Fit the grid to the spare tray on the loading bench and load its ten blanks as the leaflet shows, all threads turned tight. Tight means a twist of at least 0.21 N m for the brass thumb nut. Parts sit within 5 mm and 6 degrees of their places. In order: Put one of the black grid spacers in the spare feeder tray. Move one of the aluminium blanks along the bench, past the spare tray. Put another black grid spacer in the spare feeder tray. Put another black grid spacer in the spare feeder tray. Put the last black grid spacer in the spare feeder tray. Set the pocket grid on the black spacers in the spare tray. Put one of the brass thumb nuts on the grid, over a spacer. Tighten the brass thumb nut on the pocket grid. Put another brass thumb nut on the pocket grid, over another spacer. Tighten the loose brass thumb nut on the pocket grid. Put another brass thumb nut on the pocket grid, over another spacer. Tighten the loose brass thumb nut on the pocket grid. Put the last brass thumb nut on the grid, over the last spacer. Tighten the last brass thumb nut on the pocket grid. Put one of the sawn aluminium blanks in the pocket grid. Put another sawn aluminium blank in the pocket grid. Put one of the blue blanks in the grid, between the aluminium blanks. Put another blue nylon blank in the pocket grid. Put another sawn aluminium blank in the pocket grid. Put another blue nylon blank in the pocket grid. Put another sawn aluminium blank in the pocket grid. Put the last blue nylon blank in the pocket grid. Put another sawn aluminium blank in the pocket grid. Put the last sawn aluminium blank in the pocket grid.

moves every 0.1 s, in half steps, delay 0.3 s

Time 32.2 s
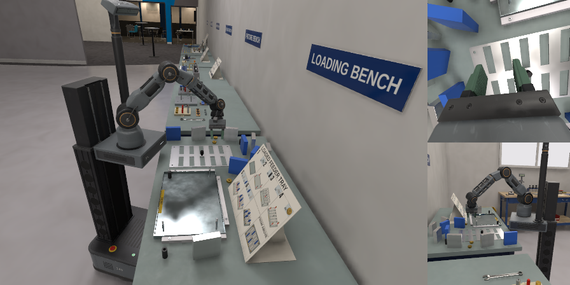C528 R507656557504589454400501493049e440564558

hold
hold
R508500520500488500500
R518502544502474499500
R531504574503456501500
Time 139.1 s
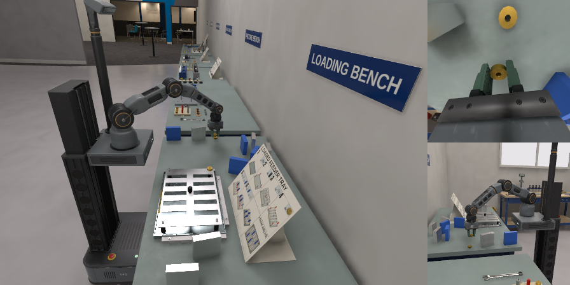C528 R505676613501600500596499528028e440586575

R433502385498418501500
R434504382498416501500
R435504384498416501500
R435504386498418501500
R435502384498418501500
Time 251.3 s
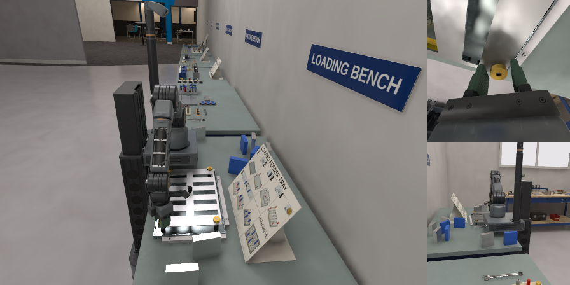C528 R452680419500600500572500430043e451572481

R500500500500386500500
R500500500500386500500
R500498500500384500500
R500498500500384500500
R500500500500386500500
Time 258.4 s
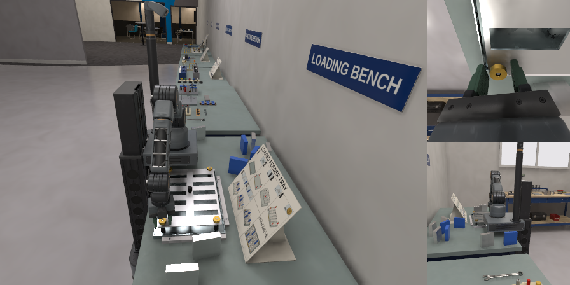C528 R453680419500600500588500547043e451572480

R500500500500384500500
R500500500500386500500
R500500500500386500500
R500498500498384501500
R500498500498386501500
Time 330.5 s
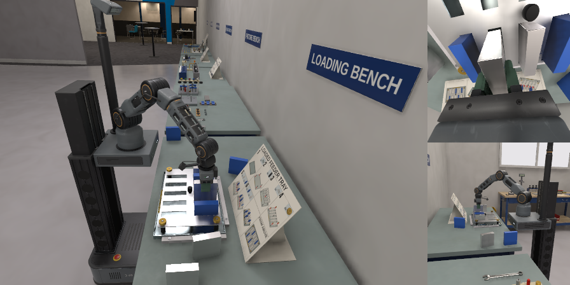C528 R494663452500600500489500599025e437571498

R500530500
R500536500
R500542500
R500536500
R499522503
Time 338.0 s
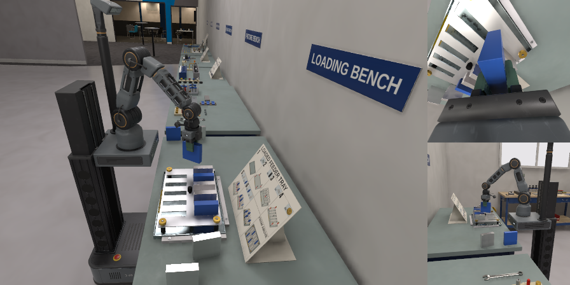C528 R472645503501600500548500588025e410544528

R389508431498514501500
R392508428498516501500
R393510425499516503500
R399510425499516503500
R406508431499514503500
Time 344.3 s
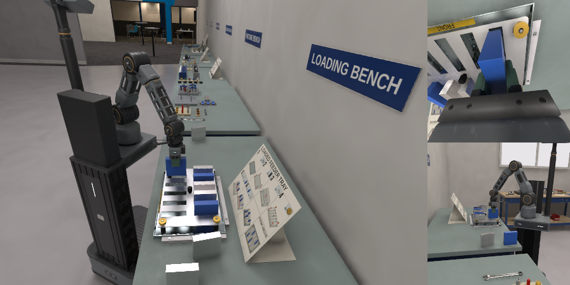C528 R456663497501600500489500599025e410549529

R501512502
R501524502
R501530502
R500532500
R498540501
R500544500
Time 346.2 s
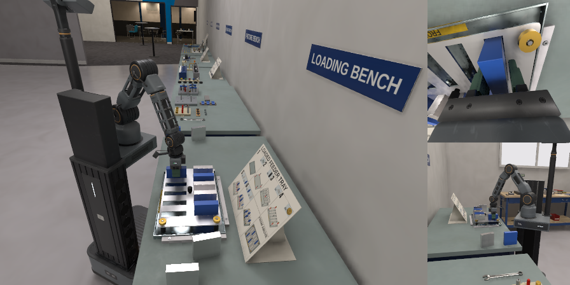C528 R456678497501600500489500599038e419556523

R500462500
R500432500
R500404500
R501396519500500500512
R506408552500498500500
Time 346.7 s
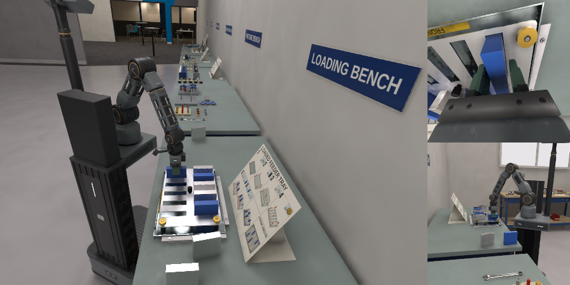C528 R456673497501600500489500599038e417554524

R513438583501494502500
R518476607501492502500
R519502620501492502500
R519510624500490500500
R518512627502490499500
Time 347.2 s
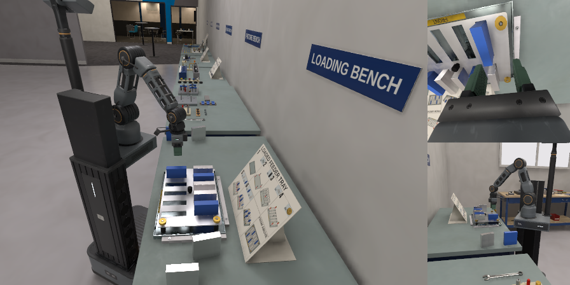C528 R458651509501600499487501599050e403544538

R518512627502492499500
R519512624503492501500
R519512624503490501500
R520512626502490499500
R518512627502492499500
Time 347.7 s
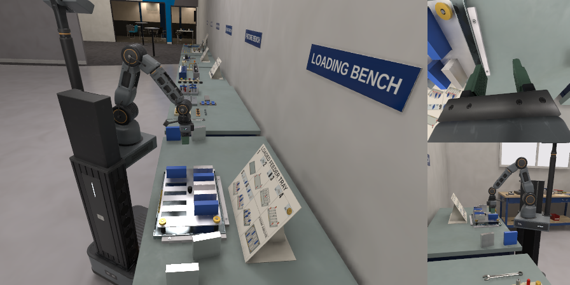C528 R463653542501600499479501598050e403544547

R518510627502492499500
R519510624503492501500
R520512626503492501500
R520512626502490499500
R518512627502490499500
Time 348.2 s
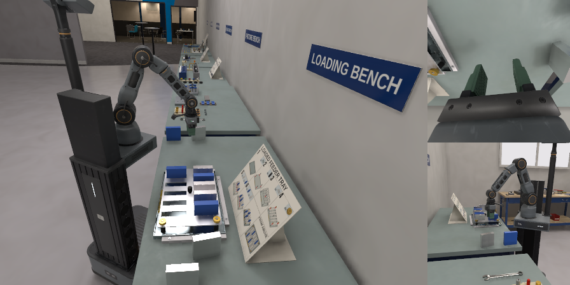C528 R468656575500600499471501596050e409546558

R518512627502492499500
R519514624500492500500
R519514618501492502500
R514520596503494501500
R508528562502496499500
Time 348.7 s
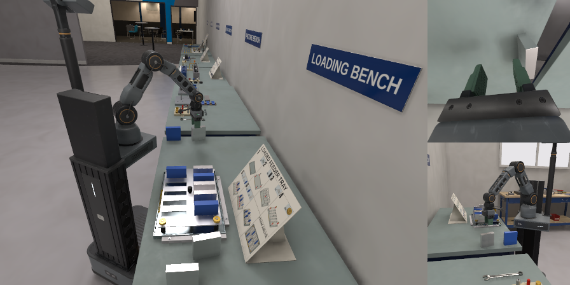C528 R474658608500600500464500593050e417553572

R504526531
R502514510502498499500
R501504502
hold
hold
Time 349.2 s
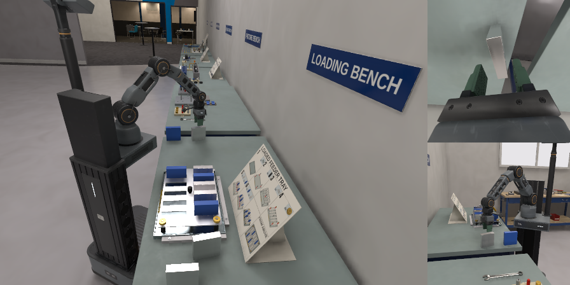C528 R476663625500600500460500592050e423562584

R500518500
R500538500
R503552501
R503554501500500500460
R500550500500500500460
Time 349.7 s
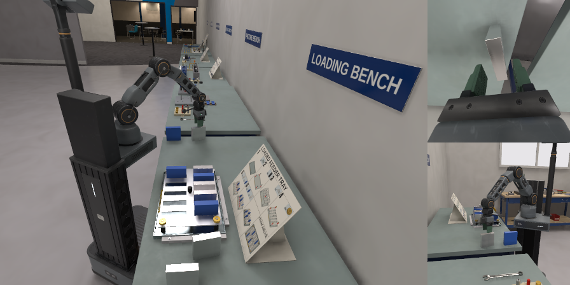C528 R476666625500600501459500591050e423563585

R500538500500500500460
R500520500500500500460
R500508500500500500464
R500500500
hold
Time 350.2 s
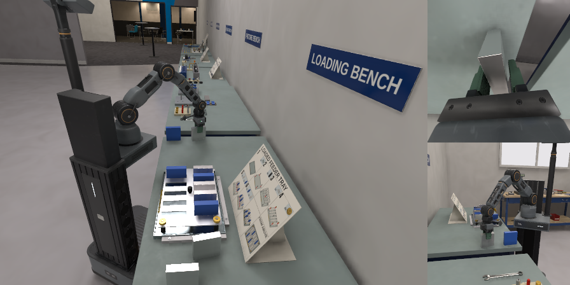C528 R477678626500600500459500591031e428570588

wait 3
R498476496
R497452488500502500500
R493436453502504499500
R484436416500506500500
R481444391500506500500
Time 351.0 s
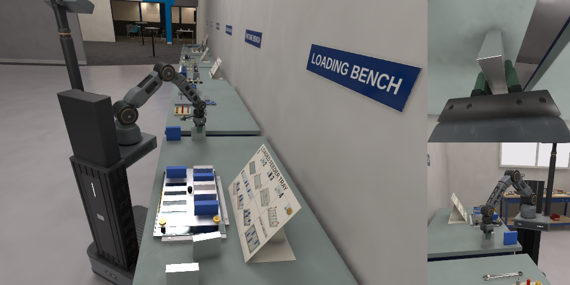C528 R477677625499600500459500591025e428569588

R479450387500506500500
R478454384500506500500
R478454384498508501500
R478456384498508501500
R480458383498508501500
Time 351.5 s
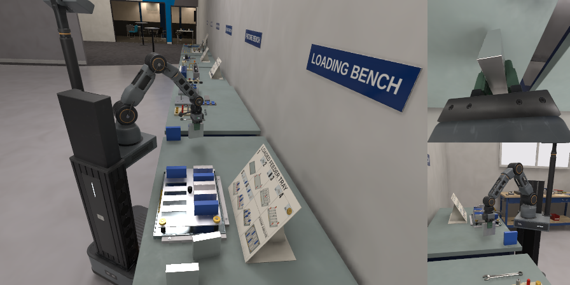C528 R473663604500600501464499593025e419555573

R481460380500506500500
R482462380500506500500
R482466380498508501500
R484470379498508501500
R486476378497508499500
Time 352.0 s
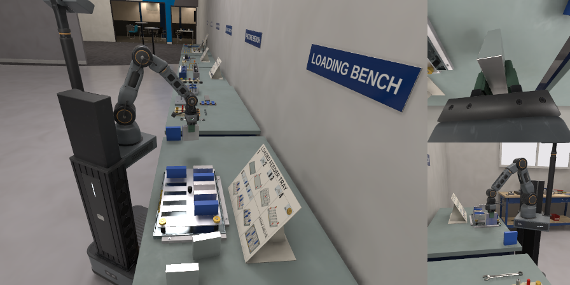C528 R467653573500600501470499595025e407545557

R488478377497508499500
R487482375498508501500
R491486374500508500500
R491492374500506500500
R494494375498506501500
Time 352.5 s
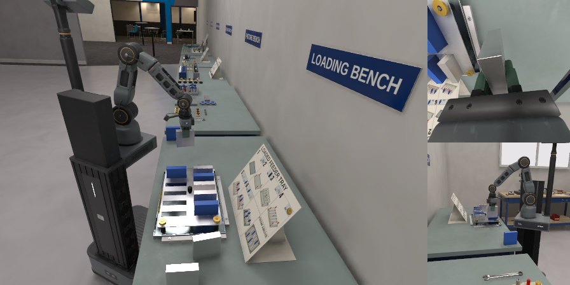C528 R462646541500600500477500597025e398542548

R493494373498508501500
R493496373498508501500
R493504373499508498500
R494516381499508498500
R496548411498506501500
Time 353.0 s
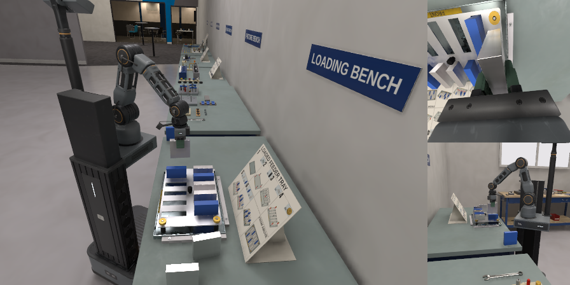C528 R459645508500600500484500599025e400544539

R499576444
R501576476
R501554491
R499528498
hold
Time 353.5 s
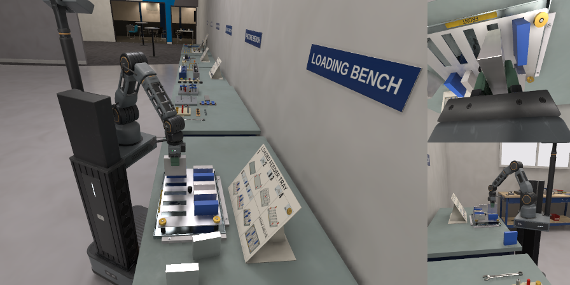C528 R457655482500600500490500599025e409550525

R501496502
hold
hold
hold
R500508500499500498500
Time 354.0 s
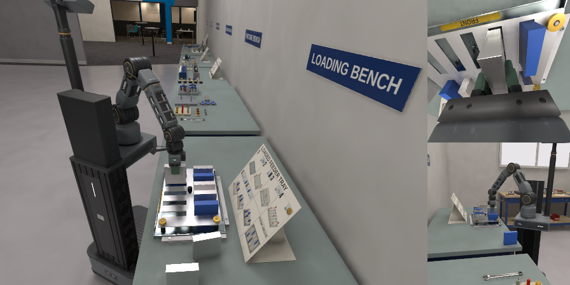C528 R457663481500600500490500599025e413554521

R500520500
R498528501
R500530500
R500536500
R500540500
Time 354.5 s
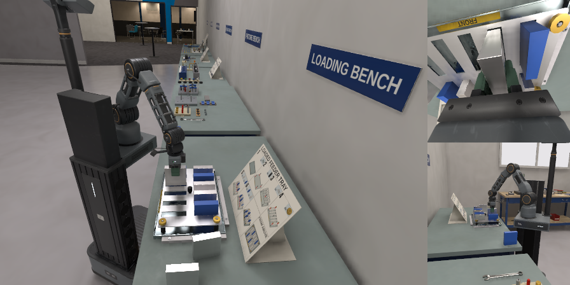C528 R457666481500600500490501599025e414555520

R499534503
R499522503
hold
R500498500
hold
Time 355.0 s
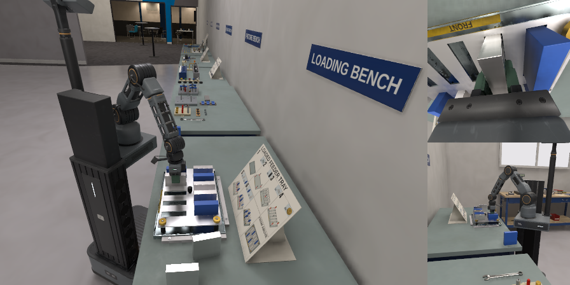C528 R457677481500600499490501599025e419559516

hold
R500500500499500498513
hold
hold
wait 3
R500488500
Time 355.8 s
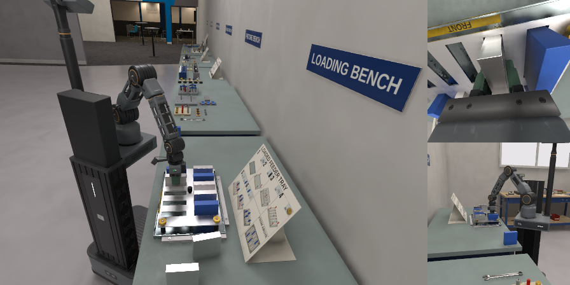C528 R458677481501600499490501599033e419560516

R500462500
R498430501
R500402500
R501394519503500501512
R504406552
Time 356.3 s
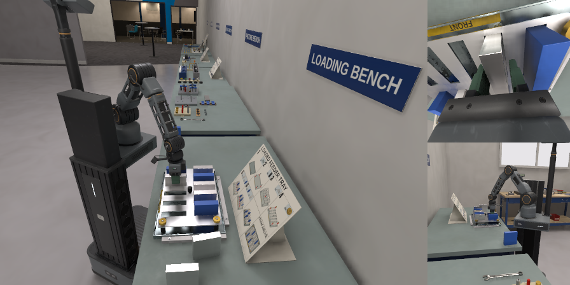C528 R458674481501600499490501599038e418558517

R506436588
R507470612500498500500
R508492622
R507500627
R506502630501498502500
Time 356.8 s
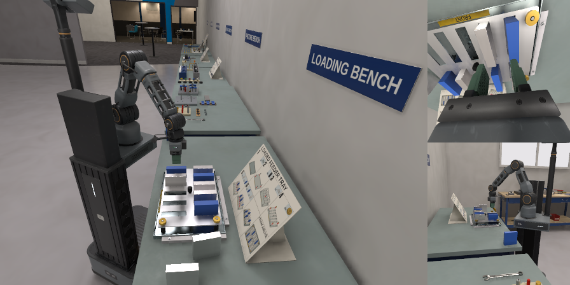C528 R458651491501600500490500599047e406547531

R504502628
R499504628
R494506626502498499500
R488508626
R481508627503498501500
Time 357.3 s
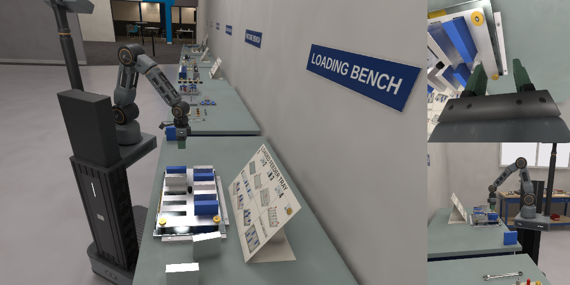C528 R460650524501600499488501599050e400543544

R474510626503498501500
R469512623
R464514621502498499500
R459516621
R454516619503498501500
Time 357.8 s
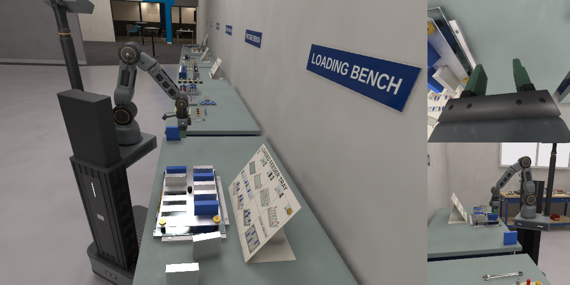C528 R457651557500600499487501599050e397542552

R451518616
R449518617503498501500
R447518617
R448518615501498502500
R450520609501498502500
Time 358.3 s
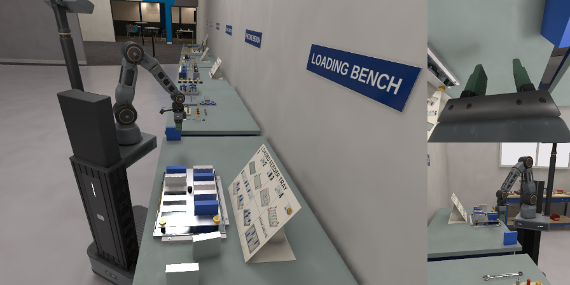C528 R446655589501600500486500599050e397543560

R459524589
R474532556503498501500
R487528527
R496514510
hold
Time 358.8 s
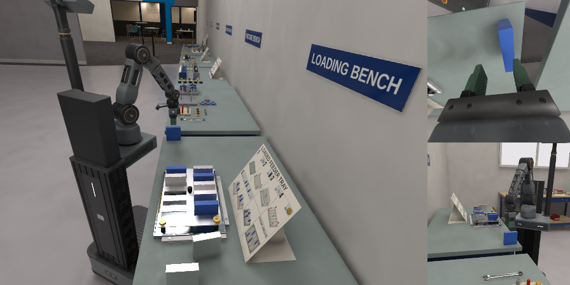C528 R434660617500600499484501599050e399546574

hold
hold
R504518498
R506538498
R504552498
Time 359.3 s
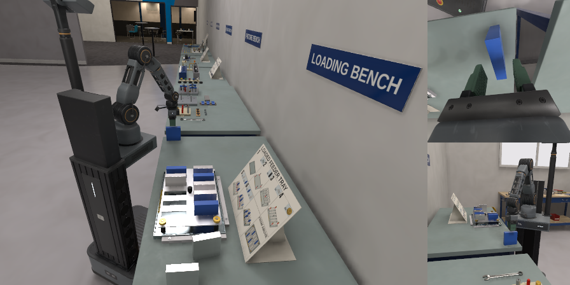C528 R432664621500600500484499599050e400548578

R502556499500500500460
R499548498499500498460
R500538500500500500460
R500520500
R500508500500500500460
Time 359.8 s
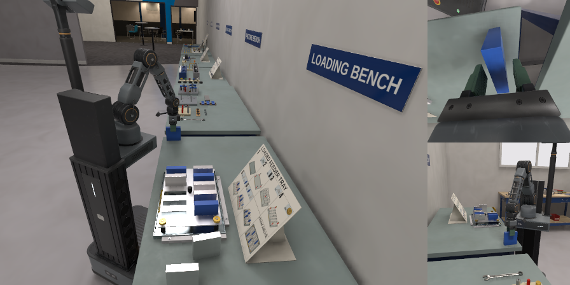C528 R433675620500600500484500599050e405552584

R500500500500500500466
hold
hold
hold
hold
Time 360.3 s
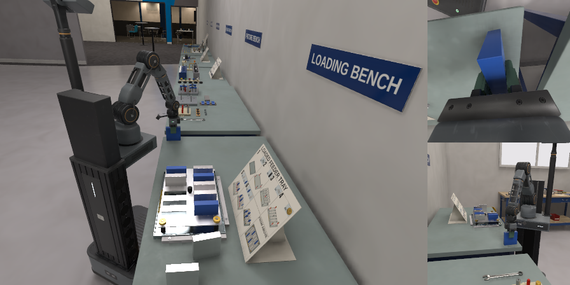C528 R433679620500600500484500599025e408555587

R499480498
R503458492500500500500
R517446467502506499500
R531446439500512500500
R541448422500516500500
R545450414499518498500
R543456415497518499500
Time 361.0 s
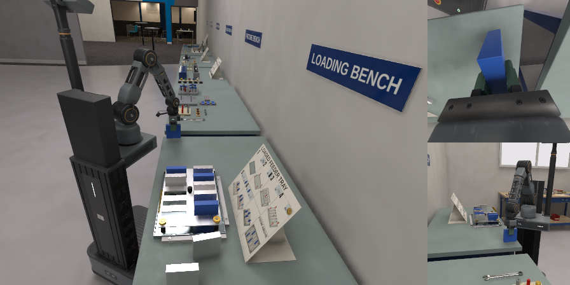C528 R434672617500600501485499599025e405551581

R539462423498516501500
R530472442500512500500
R520480459500508500500
R510488478
R506496493497502499500
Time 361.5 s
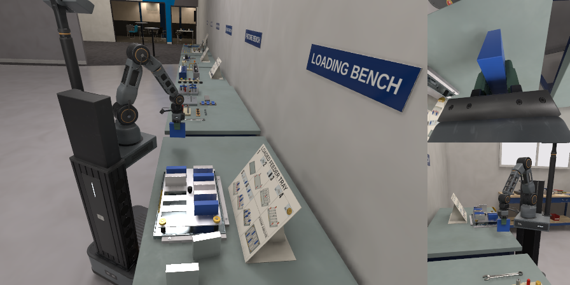C528 R445660596500600501500499600025e401544565

R502498499
R500498500500500500500
hold
hold
hold
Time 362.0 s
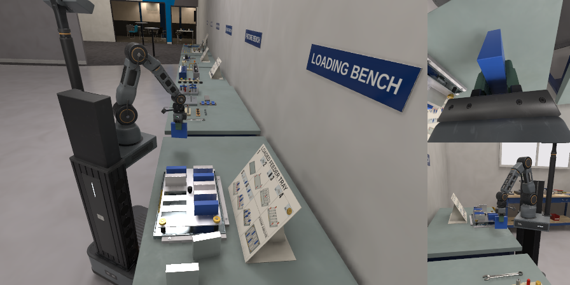C528 R448657591500600500504500600025e400544562

B496500503
B488500507
B479500513
B471500518
B463499523
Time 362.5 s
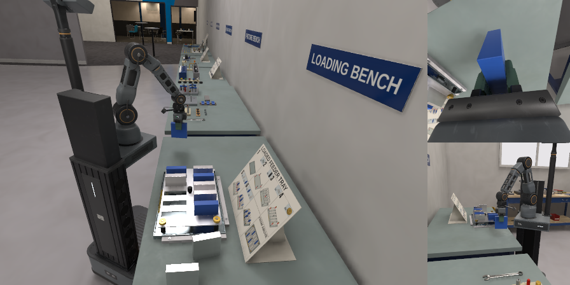C528 R447657590500600500504500600025e399544561

R498498501 B456499527
B449499531
B443498534
B438498538
B434497540
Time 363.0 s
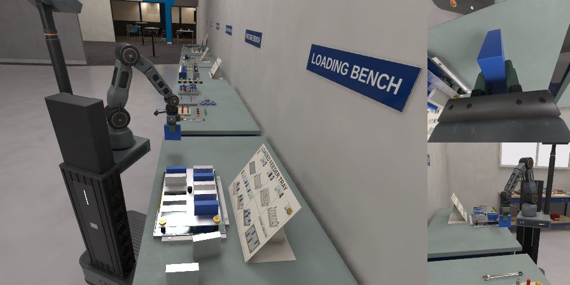C528 R437657580500600500497500600025e391544548

B431497541
B430497542
B428497542
B428497543
B428497543
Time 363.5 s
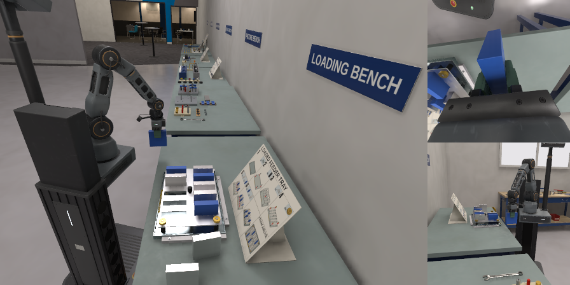C528 R417657555500600500481500598025e376544512

B430497541
B435497539
B439498536
B443498533
B449498530
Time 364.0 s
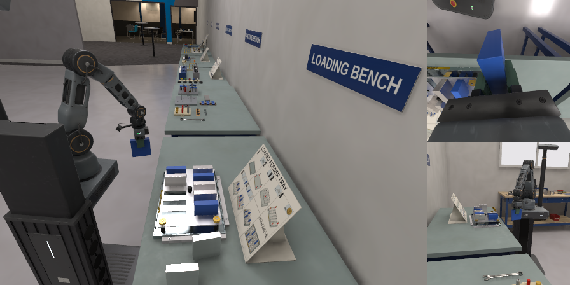C528 R402657528500600500467500594025e368544484

B456499526
B464499521
B472499517
B480499513
R501500502 B488499506
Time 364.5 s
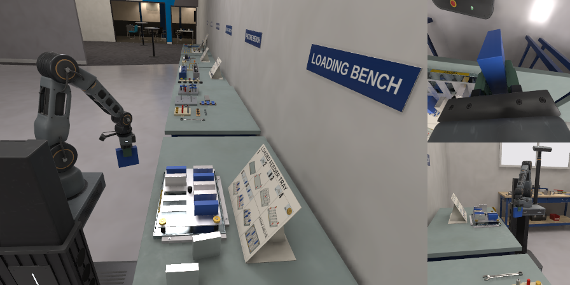C528 R393657504500600500456500590025e365544457

hold
R501498502
hold
hold
hold
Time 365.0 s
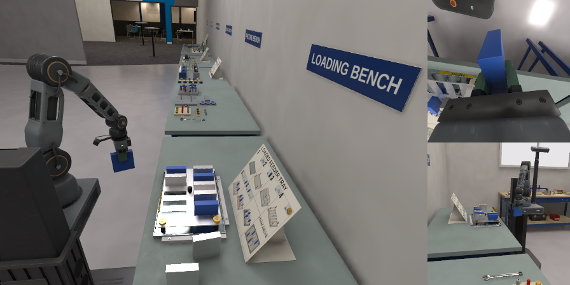C528 R391657496500600500453500588025e365544448

hold
R519490488500504500500 B500500500
R542480472500508500500
R568472455500512500500
R584466448500516500500
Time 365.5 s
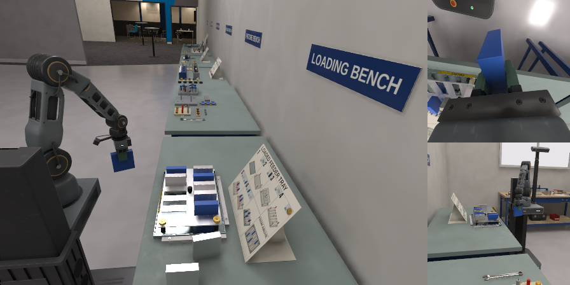C528 R391657497500600500453500588025e365544448

R598464444500518500500
R605466441499518498500
R609470444497518499500
R610476448497518499500
R616484452500518500500
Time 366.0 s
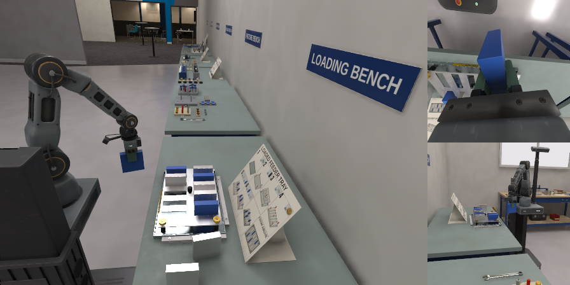C528 R409650485499600501464499593025e367542441

R619492457500518500500
R618506462499518498500
R614524468499516498500
R593552474499512498500
R566576481499508498500
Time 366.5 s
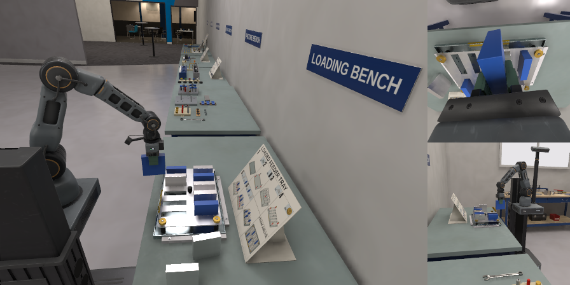C528 R442645470499600501481499598025e382547441

R535574490
R512556497500502500500
R502530499
hold
hold
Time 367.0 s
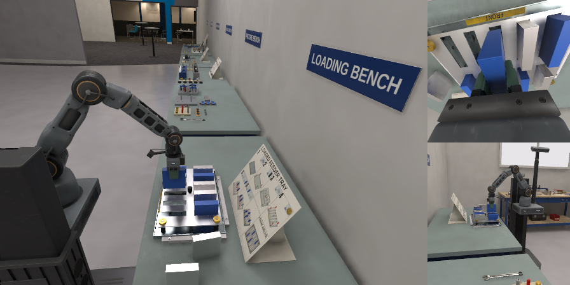C528 R460659465499600500489500599025e398556443

hold
hold
R499510503
R499522503
R498530501497500499500
R499534498
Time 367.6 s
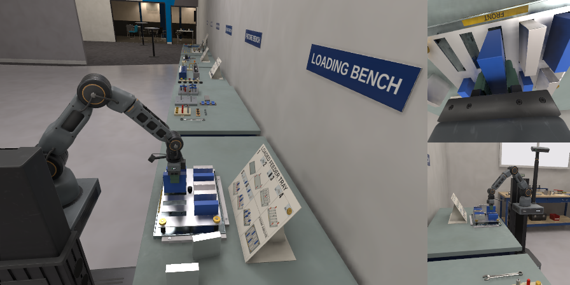C528 R460663465499600501490499599025e400558444

R500540500
R500544500
R500536500
R500524500
R500510500
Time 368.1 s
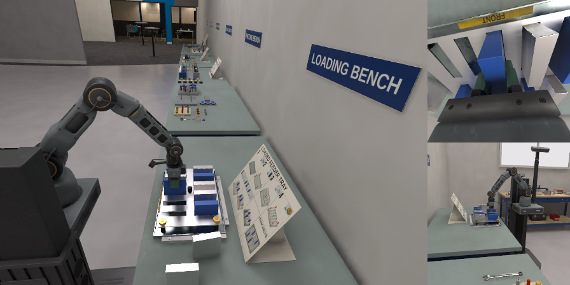C528 R460672465500600499490501599025e404561446

hold
hold
R499502498500500500513
hold
hold
R498502501
